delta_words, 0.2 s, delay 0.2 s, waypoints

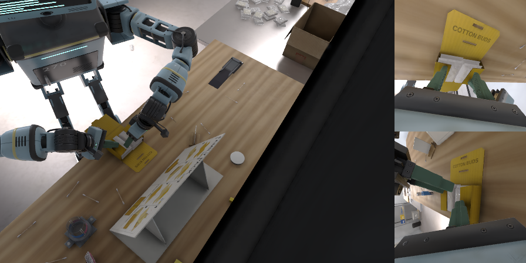R -241 994 607, 60 69 40, -24 63 -74, 0. L -176 988 630, -44 90 -4, -46 -26 -85, 60. Base. Camera 1048, 7 82 57, 100 -8 0

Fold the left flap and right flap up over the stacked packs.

R left 2 up 1 near 1 tipaway 0 L left 11 down 11 near 12 tipaway 16 cw 7 open 1 B500499500
